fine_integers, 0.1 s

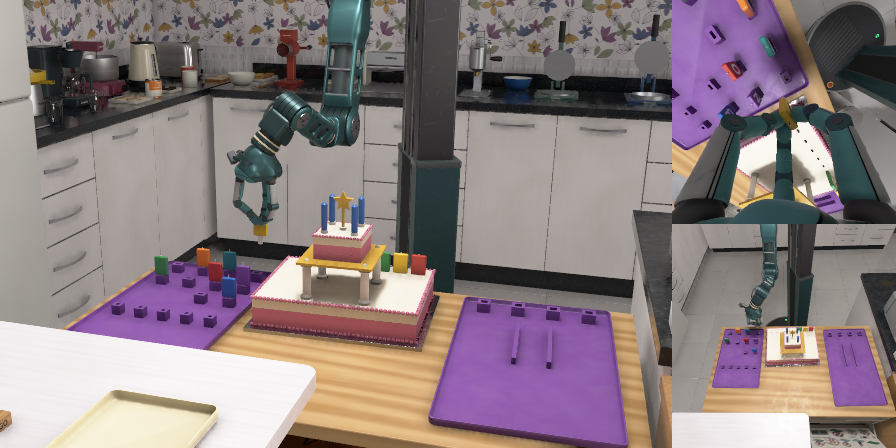R 308 284 152, 0 -3 -100, -99 -12 1, 4, tips 0 -7 148, 15 9 152, -6 3 148. Base. Camera 347 1959 653, -11 -95 -29, -99 12 1
30829,28424,15245,23376,-20617,284,425,0,-708,14803,1493,862,15157,-603,348,14794,0,0,0

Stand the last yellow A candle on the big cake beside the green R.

26120,30775,15138,23268,-20514,217,304,0,397,14099,-1110,-640,13356,1099,-653,13493,-2,-1,2
